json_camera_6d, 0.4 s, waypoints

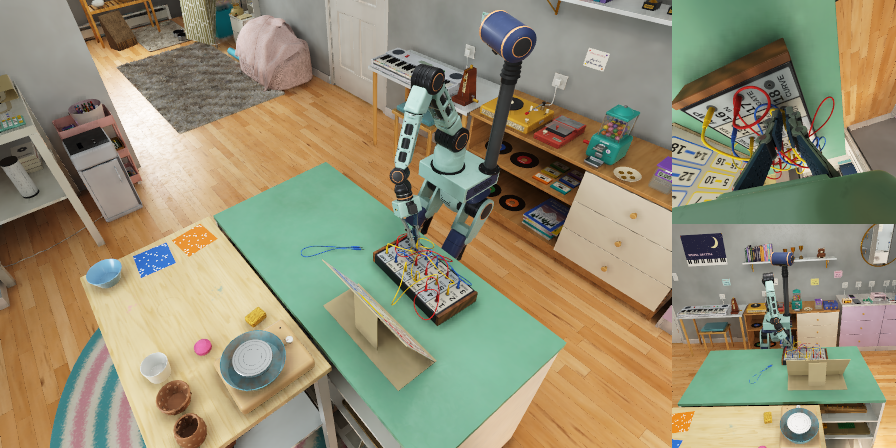R 314 70 1729, 26 92 29, 90 -33 27, 8. Base. Camera 1342, -6 -73 -68
{"arm": {"position": [0.314, 0.070, 1.729], "rotation": [-0.347, -0.189, 0.918, 0.902, -0.334, 0.272], "gripper": 0.008}, "base": [0.000, 0.000, 0.000]}

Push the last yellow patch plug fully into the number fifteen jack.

{"arm": {"position": [0.314, 0.075, 1.734], "rotation": [-0.349, -0.193, 0.917, 0.903, -0.332, 0.273], "gripper": 0.000}, "base": [0.000, 0.000, 0.000]}
